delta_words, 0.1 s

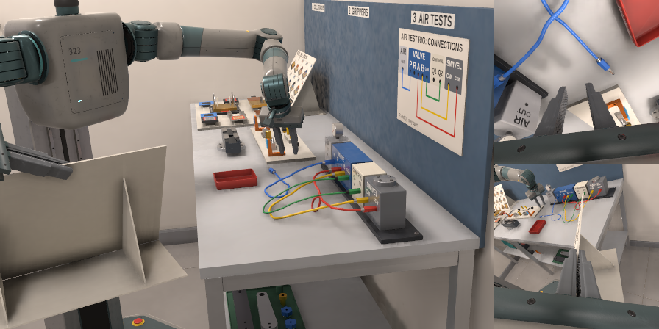R -349 288 915, 61 49 62, 39 50 -77, 3. L 105 500 1671, 16 87 46, -95 0 32, 34. Base. Camera 1450, -2 31 95, 100 6 0

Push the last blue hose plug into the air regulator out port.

R up 1 tipaway 0 close 3 L left 34 down 12 away 19 tipaway 1 ccw 22 B500500500
